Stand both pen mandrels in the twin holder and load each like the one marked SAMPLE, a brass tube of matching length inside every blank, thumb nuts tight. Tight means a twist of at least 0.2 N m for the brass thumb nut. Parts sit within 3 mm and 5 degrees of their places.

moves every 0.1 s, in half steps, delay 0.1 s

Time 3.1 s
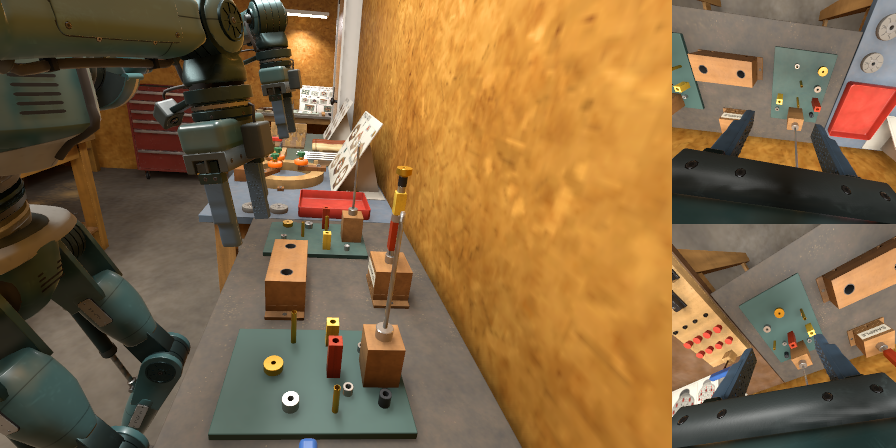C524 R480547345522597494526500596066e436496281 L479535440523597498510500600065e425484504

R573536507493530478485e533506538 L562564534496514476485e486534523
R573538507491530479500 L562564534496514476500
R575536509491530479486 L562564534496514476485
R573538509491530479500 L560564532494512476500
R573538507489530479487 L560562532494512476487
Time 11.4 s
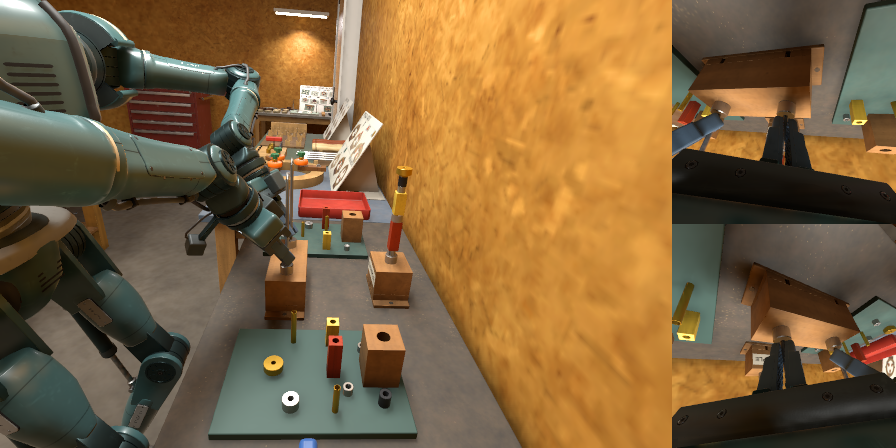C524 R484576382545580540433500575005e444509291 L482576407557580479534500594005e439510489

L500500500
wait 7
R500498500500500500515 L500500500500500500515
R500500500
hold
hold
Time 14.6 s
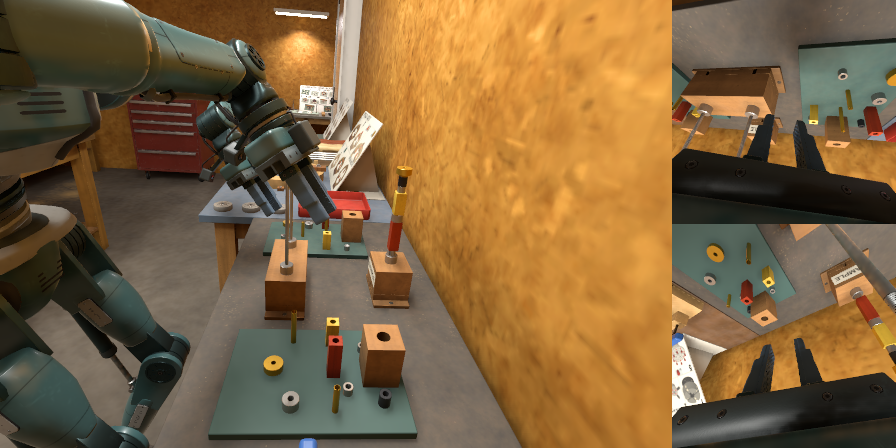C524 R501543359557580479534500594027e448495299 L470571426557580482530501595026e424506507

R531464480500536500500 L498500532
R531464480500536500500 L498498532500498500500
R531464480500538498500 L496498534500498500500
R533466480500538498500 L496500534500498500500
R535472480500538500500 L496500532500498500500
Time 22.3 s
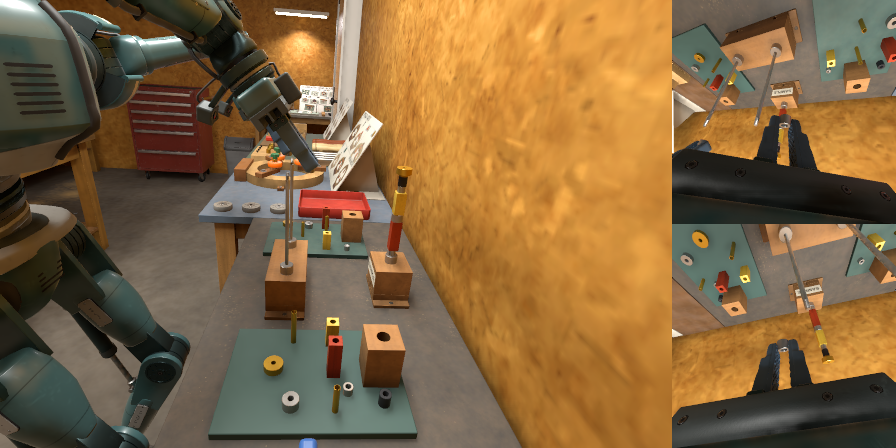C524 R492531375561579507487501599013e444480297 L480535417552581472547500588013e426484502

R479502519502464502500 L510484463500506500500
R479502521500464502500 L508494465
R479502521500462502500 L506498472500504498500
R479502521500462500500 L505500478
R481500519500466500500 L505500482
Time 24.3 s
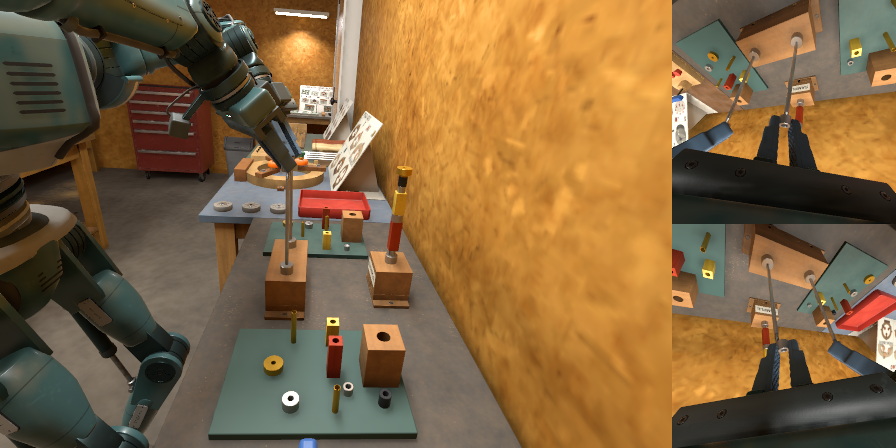C524 R483534384550579536441500581013e442485291 L482536406551581470551500586013e433484495

L500500500
hold
R500502498
R500494498
R502494500
hold
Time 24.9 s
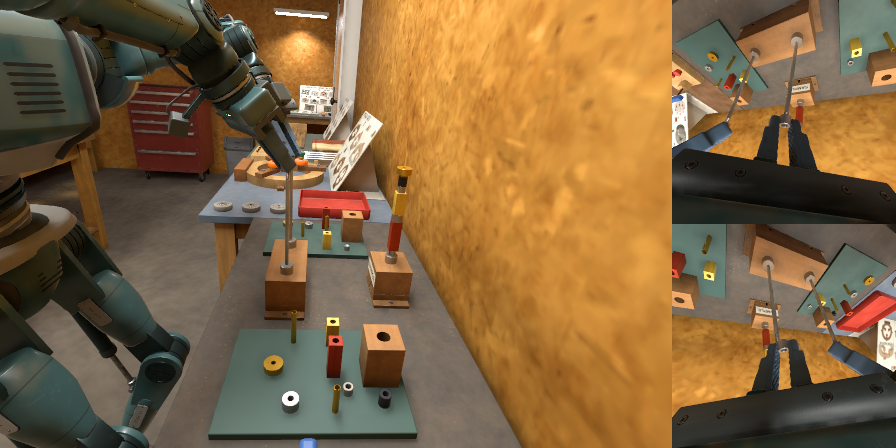C524 R483534383549580535442500581013e441484291 L482537406551580469551500586013e433484495

R500498500
hold
hold
R504500496
R508500493
R508502493
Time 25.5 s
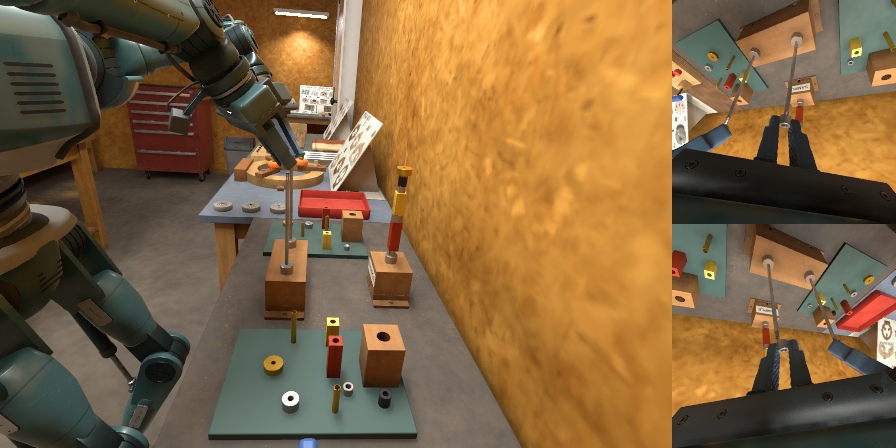C524 R484533383549580535442500581013e441484291 L482536406551580469551500586013e433484495

R504506498
R500510500e500500500
R500512500e500498502
hold
hold
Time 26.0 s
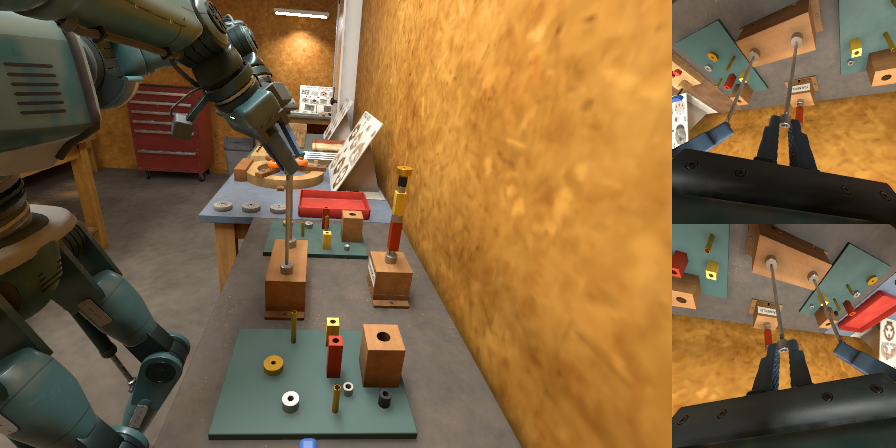C524 R484535382549580535442500581013e441485291 L482536406551580469551500586013e433484495

hold
R500538500 L500538500
R500578500 L502576500e512530495
R500598500500502500500 L502596500
R500596500 L500596500
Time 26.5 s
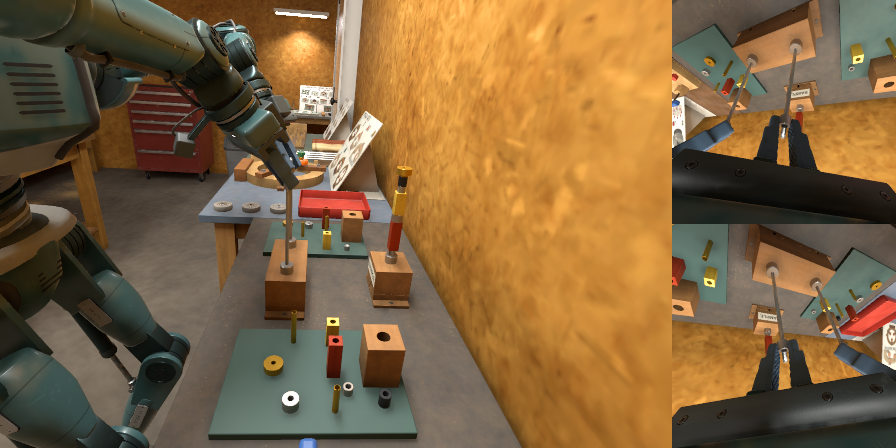C524 R484546382549580535442500581013e443491291 L482547406551580469551500586013e435490494

R498598500 L498598500
R500594500 L500594500
R500584500 L500584500
R500568500500502500500 L500568502
R500550500e505526508 L498550500
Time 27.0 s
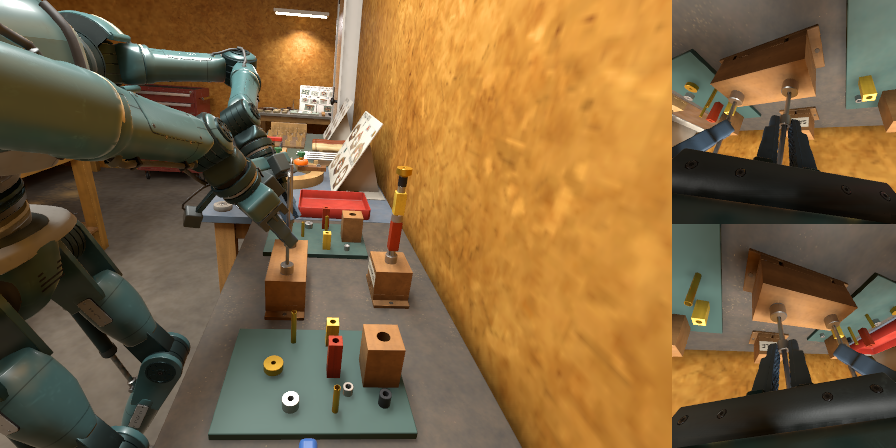C524 R484571382549580534442500582013e446505293 L482571406551580469551500586013e437504492

R500532500e505510510 L498532500
R500516500e502504504 L500514500
Re500506502
L500502500
hold
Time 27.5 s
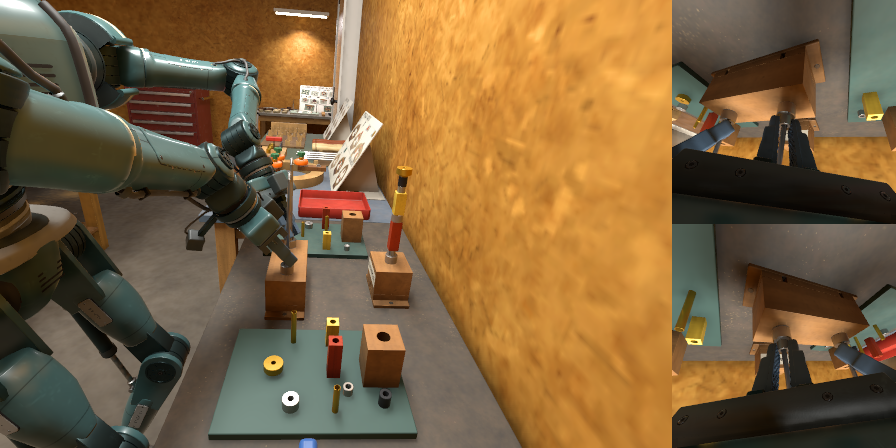C524 R484576382550580534443501582013e446507294 L482577406551580469551500586013e438507492

R500502500500500500510 L500502500500500500510
R500502500498500500509 L500502500500500500508
hold
hold
R498498498 L496498502500500500504
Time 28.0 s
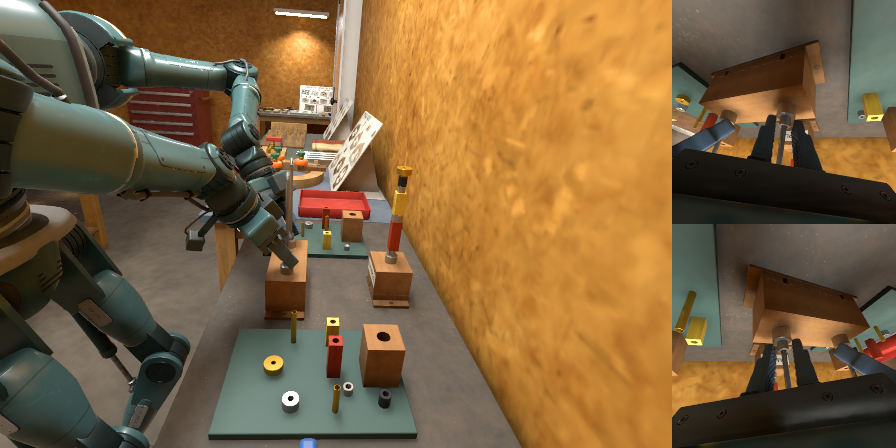C524 R484577382550580533443501582022e446507295 L482577406551580469551500586021e438507492

R487492491 L479488513
R477486482502500500505 L462476531
R466478468502504500500 L472474558500492500500
R465476454500508500500 L495480580500486500500
R486482441498514500500 L524486593500484500500e449480554
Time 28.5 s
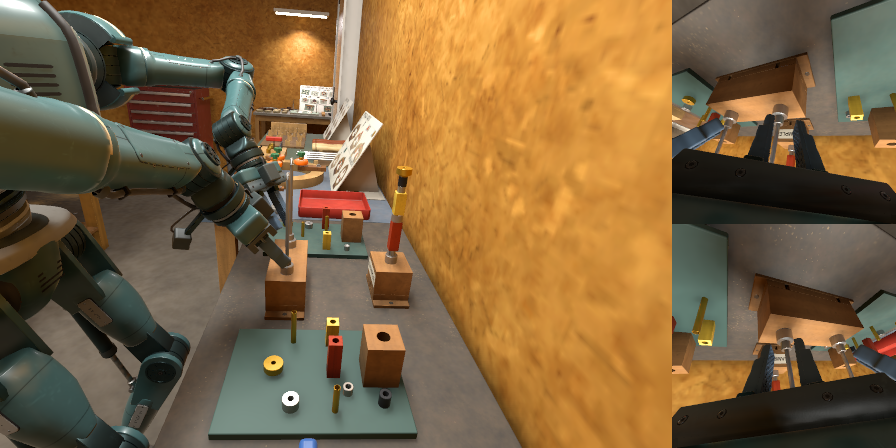C524 R479573377551580533444501583027e441506287 L476573415552580471548500588025e429504502

R513492431500520502497e482490477 L544492595500482500500e453480543
R529498426500522502500e463490458 L555496599500482500500
R531502426500522500500 L555500599500482500497
R534516436500522500500 L556508592500482500500
R537536451500520500500 L556526582500482500500
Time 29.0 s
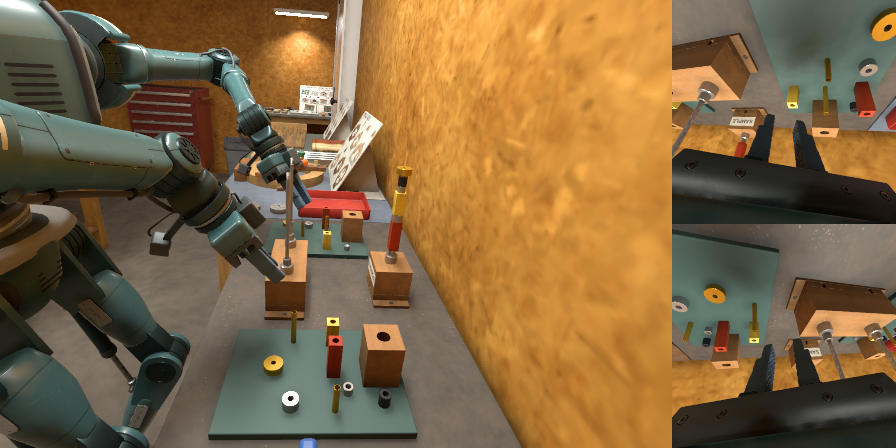C524 R483571359556580523461501592024e433504277 L489571441556580480533501594022e419501512

R532542474500516500500 L548544553500484500500
R519536491500512500500 L534552522500488500500
R508520499 L518534505500492500500
R502506500500502500500
hold
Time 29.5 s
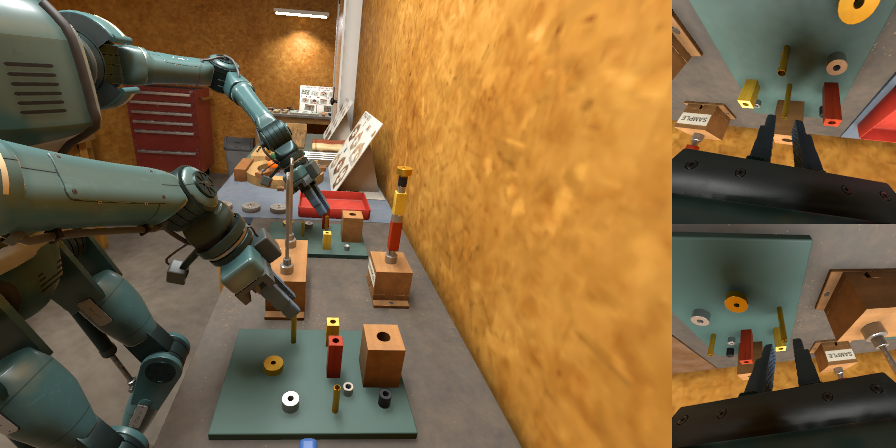C524 R489580354558580517471500596024e434508279 L498581451558580486522501597022e421505510

hold
R506524504500498500500 L506522498502500498500
R511546507 L510542495
R508542505500498500500 L510540495
R506522504 L508522497
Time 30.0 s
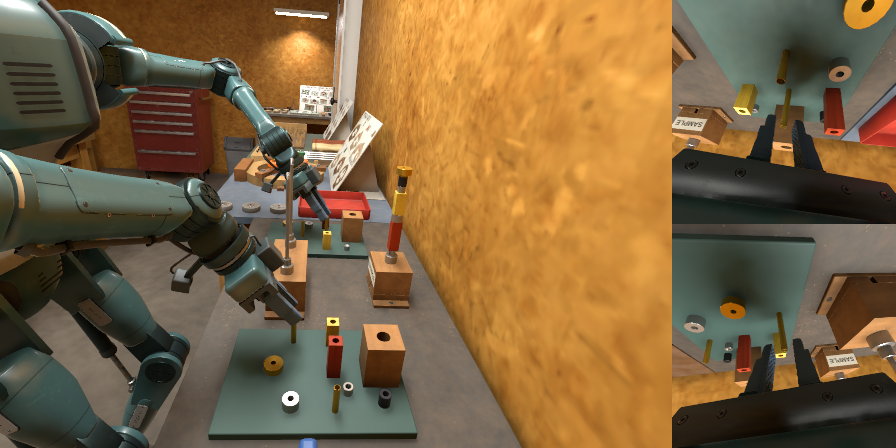C524 R490586354557580517470500595024e435512281 L499586450559580487522500597022e423509508

R502510500 L502510498
L500504500
R500500500
R500498500500500500482 L500500500500500500484
hold
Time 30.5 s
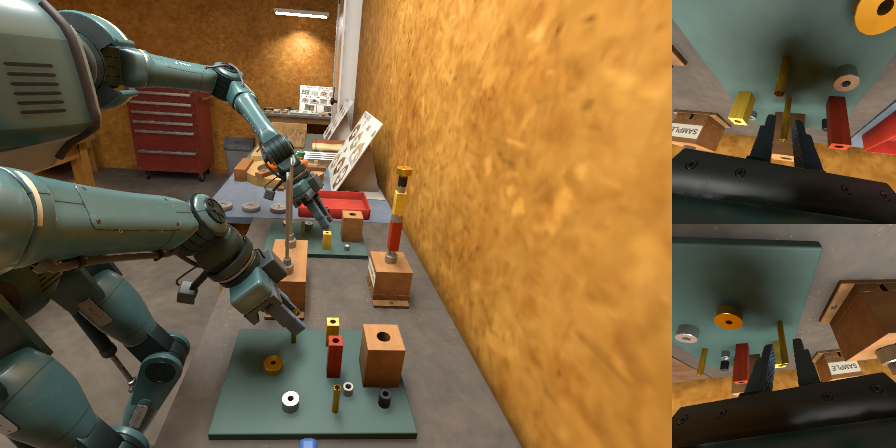C524 R490588355557580518470500595024e435513281 L500588450559580486522500597022e423510507

R500500500
hold
L500500500
hold
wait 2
R500470500 L500466500
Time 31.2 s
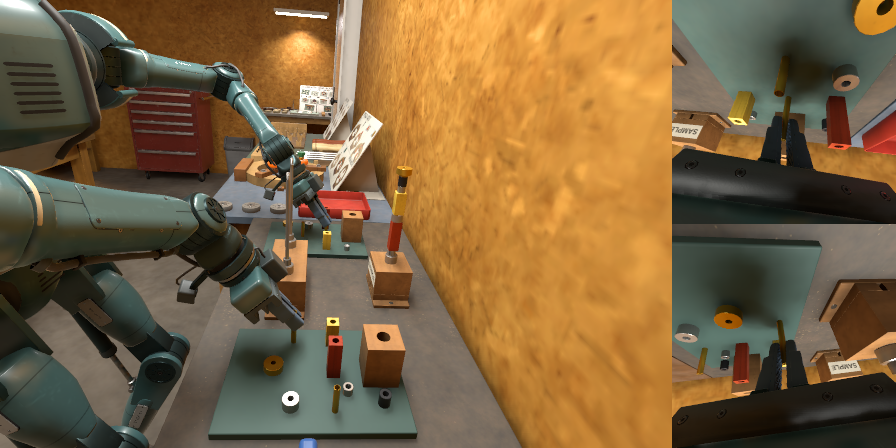C524 R490588355557580518470500595008e435513281 L500588450559580486522500597008e423510507

R500438500500498500500 L498432498
R500414500500494498500 L493408488500506500500
R498408502500490500500e487448483 L488404477500510500500
R498406504500488500500e485444487 L485408459500512500500e494474504
R499404510500488500500 L478414445500514500500e504456494
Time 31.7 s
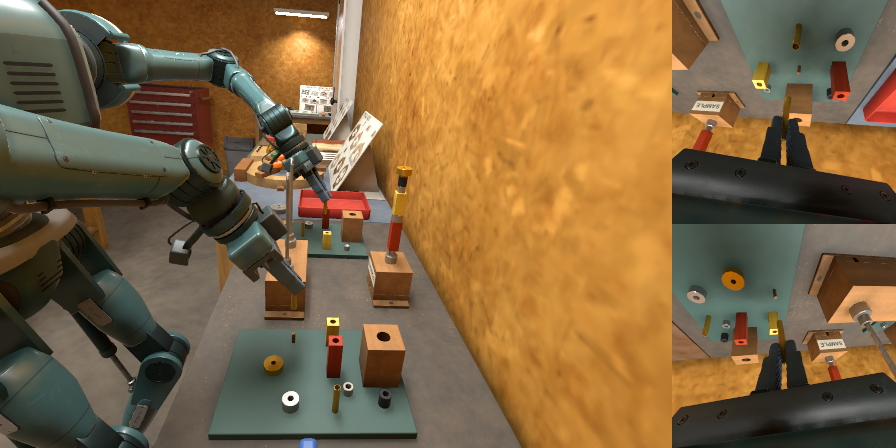C524 R490566355557580522464500593008e432501277 L498566445558579483528500596008e420500510

R495410520500488500500 L474420442500512502500e511446485
R492410533500488500500 L476416437500512500500e511450483
R491412539500486500500 L474420438500514500500
R491412543500486500500 L474420438500514500500
R491412543500488500500 L474418438500512500500
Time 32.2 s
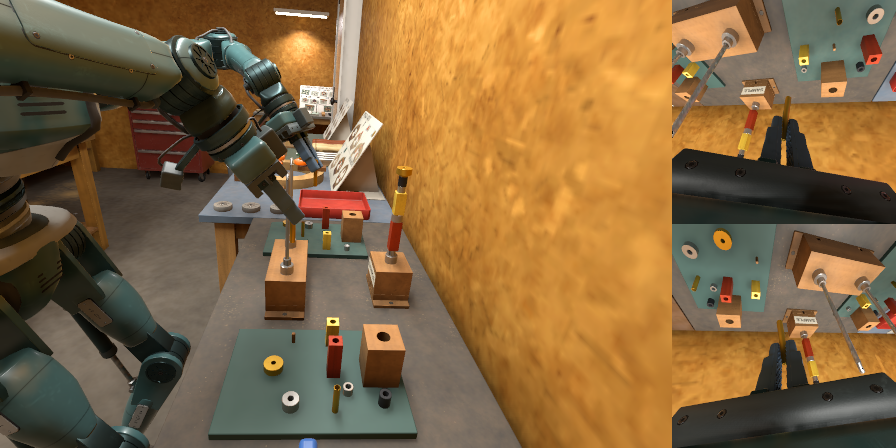C524 R488542364554579528453500588008e432490279 L491544428555580476540500592008e423488506

R491416543500488500500 L474420436500512500500
R489424551500486500500e514454531 L474422436500512500500
R486438561500486500500 L473430434500512500500
R486464563500490500500 L473456434500512500500
R488490555500492500500 L476484441500510500500
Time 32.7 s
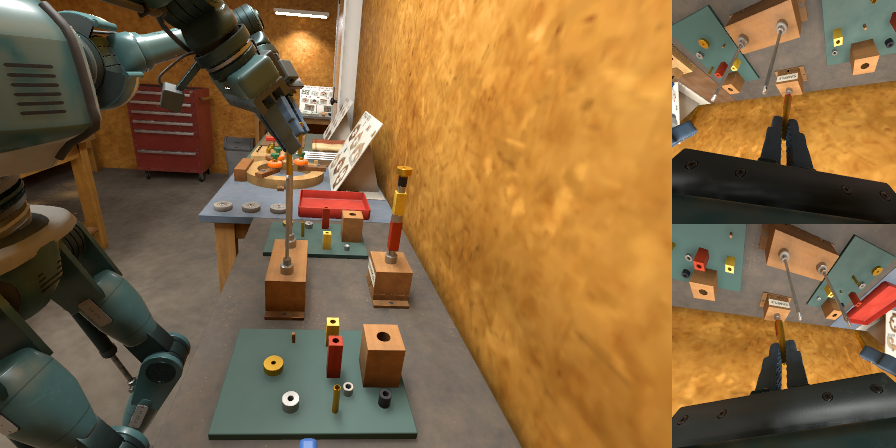C524 R485524378550580534443501582008e437479288 L483525411553580470550499587008e428478498

R494502532 L488496465
hold
L500498500498500500500
hold
L500502500
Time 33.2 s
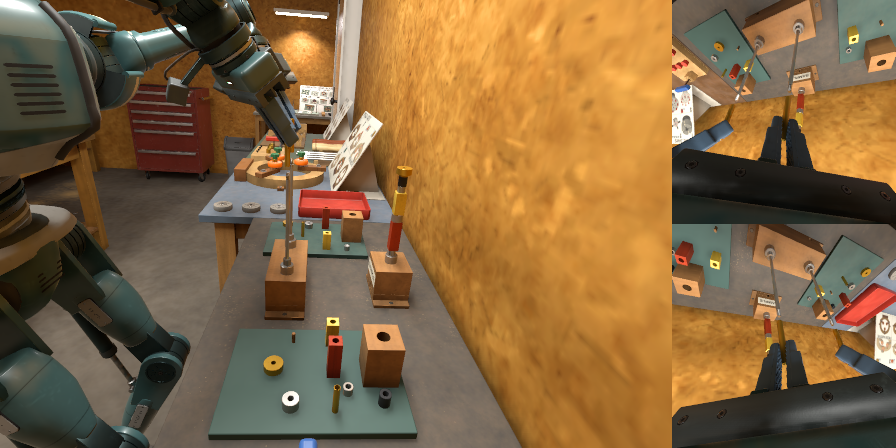C524 R484524382549580535442501581008e439479291 L482525407552580469552500586008e430477495

R502504502 L500506500
R502510502 L500512500
R502510502 L502516500e502500500
R502510502 L500520500
R500510500
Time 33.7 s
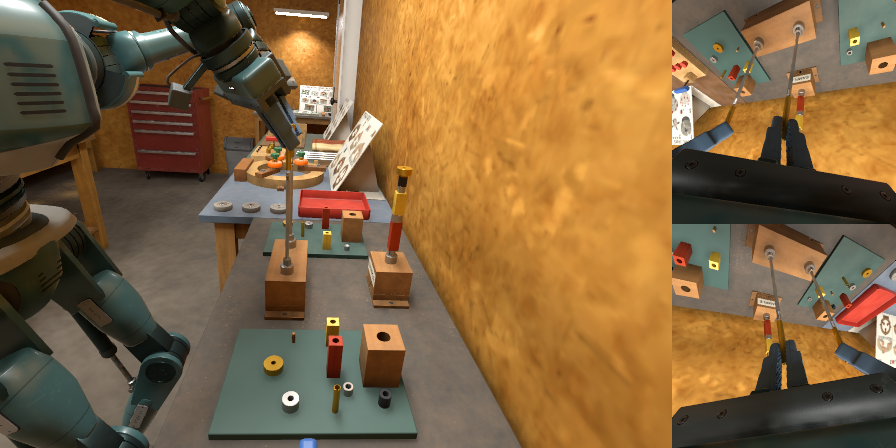C524 R485526383549580535442500581008e440479291 L482528406552580469552500586008e430477495

R500512500
R500508500 L500500500
R500504500
hold
hold
R500536500 L500536500
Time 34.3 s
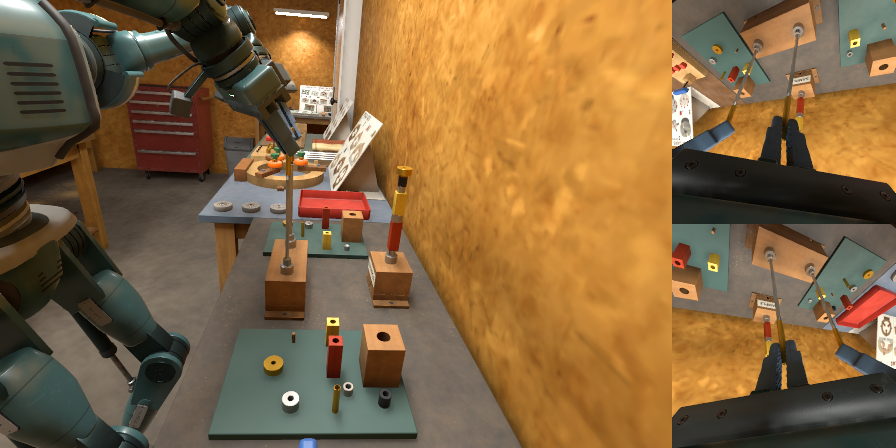C524 R484528383549580535442501581008e440480291 L482529407552580469552500586008e430478495

R500572500 L500572500
R500592500 L502592500
R500592500 L502592500
R498592500 L498592500
R500590500500502502500e513542507 L498590500e515544491
